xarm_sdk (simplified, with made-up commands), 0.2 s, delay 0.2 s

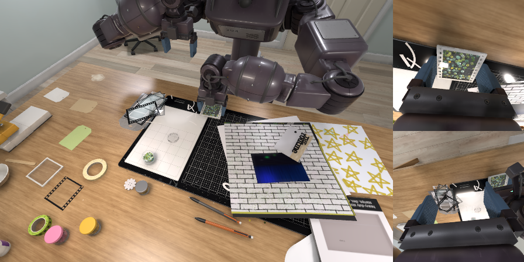R 558 -171 936, 0 0 -100, 0 100 0, 94. L 646 -14 770, 0 0 -100, -7 100 0, 80. Camera 1141 129 1272, -57 -25 -78, -36 93 -3
right.set_servo_cartesian([558.4, -170.9, 936.0, 179.8, 0.1, 180.0])
right.set_gripper_position(850)
left.set_servo_cartesian([646.5, -13.6, 769.7, -179.9, -0.3, -176.2])
left.set_gripper_position(721)

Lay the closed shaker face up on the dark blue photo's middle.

right.set_servo_cartesian([558.4, -170.8, 935.8, 179.8, 0.1, 180.0])
left.set_servo_cartesian([647.0, -13.2, 776.2, -179.9, -0.3, -176.1])
left.set_gripper_position(694)
